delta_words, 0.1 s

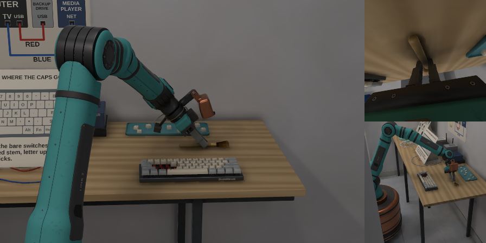R 78 709 1853, 66 75 5, -8 0 100, 14. Base. Camera 1486, 0 33 95, 100 -1 0

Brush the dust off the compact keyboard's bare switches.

R right 0 open 15 B500500500
